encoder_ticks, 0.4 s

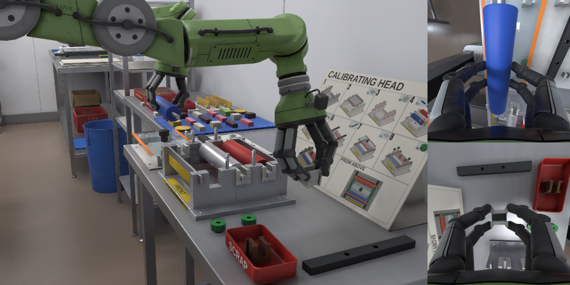R joints 0 -6 75 23 129 105 -33, 559 -275 107, 7 -31 -95, -100 -1 -7, 24, tips 18 -19 146, 18 21 146, -18 21 146, -18 -20 146. L joints 12 -20 85 35 120 145 -70, 438 284 141, -21 1 -98, 98 0 -21, 36, tips 18 26 146, 18 -26 146, -18 -26 146, -18 26 146. Torso joints 847. Base. Camera 98 -925 381, 36 89 -27, 93 -38 0
2049,1977,2896,2311,3513,3247,1674,24,18,-19,146,18,21,146,-18,21,146,-18,-20,146,2182,1817,3010,2450,3408,3694,1247,36,18,26,146,18,-26,146,-18,-26,146,-18,26,146,847,0,0,2048

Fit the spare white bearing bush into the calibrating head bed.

2035,2007,2937,2279,3455,3456,1811,10,18,-4,141,18,0,138,-18,2,139,-18,-2,139,2182,1817,3013,2449,3406,3697,1245,21,18,-8,130,17,23,116,-19,22,115,-19,-21,117,848,0,0,2048
